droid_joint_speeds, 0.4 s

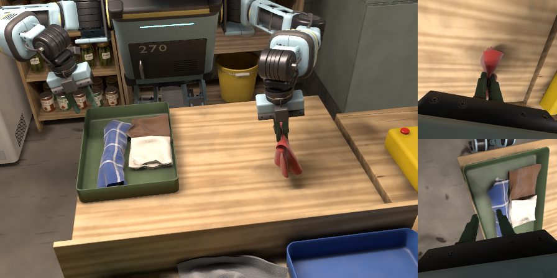R joints 143 66 -103 124 109 -81 56, 416 -256 132, 0 23 -97, 0 97 23, 40. L joints 124 29 -83 66 82 -104 26, 640 257 137, 2 14 -99, 16 98 14, 6. Torso joints 370. Base. Camera 1494 -39 832, -78 10 -62, 14 99 -1

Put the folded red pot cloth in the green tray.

[0.00, 0.00, 0.00, 0.00, 0.00, 0.00, 0.00, 0.64, 0.08, -0.04, 0.02, 0.08, -0.02, -0.07, -0.08, 0.96, 0.000, 0.000, 0.000, 0.000]
